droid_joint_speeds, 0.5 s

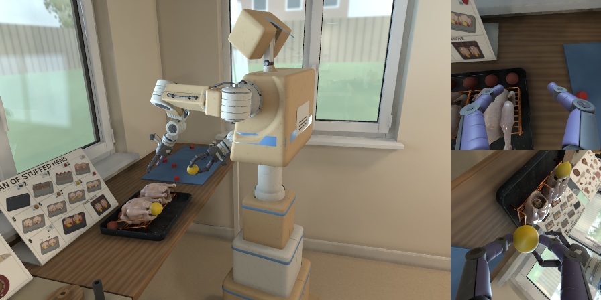R joints 31 26 -87 116 20 -49 10, 361 13 140, 62 60 -50, 4 62 79, 38, tips 0 -28 145, 0 27 146. L joints 95 -4 -121 76 -61 -22 -88, 530 94 153, 54 10 -83, 17 -98 0, 76, tips 0 46 146, 0 -46 147. Torso joints 588. Base. Camera -361 1094 659, 44 -84 -32, -89 -45 -3

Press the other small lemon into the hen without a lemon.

[0.00, 0.04, 0.01, 0.01, -0.02, 0.03, 0.03, 0.81, 0.000, 0.000, 0.000, 0.000, 0.000, 0.000, -0.01, -0.04, 0.00, -0.06, -0.01, 0.02, -0.01, 0.40, 0.000, 0.000, 0.000, 0.000, 0.000, 0.000, 0.000, -0.032, 0.172, -0.003]
